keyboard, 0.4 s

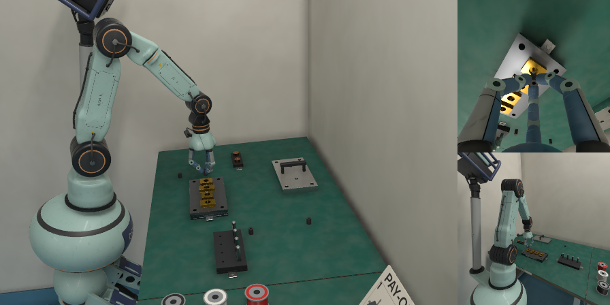R -139 734 1442, -1 100 0, 98 1 19, 9, tips 0 -13 146, 11 6 146, -10 6 146. Base. Camera 817, -3 42 91, 100 7 0

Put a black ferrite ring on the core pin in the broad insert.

> a1 f11 s1 l1 x9 middle -1 0 1
